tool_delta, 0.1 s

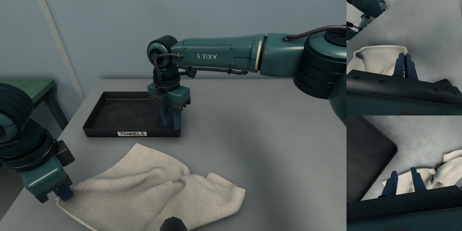R -5 347 380, 8 99 -7, 80 -10 -60, 32. L -224 346 167, 1 100 -1, -71 1 70, 4. Base. Head 0 40. Camera 1253, 0 64 77, 100 0 0

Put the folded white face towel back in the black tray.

R475474506500500493500 L500500500501499500501 B500500500
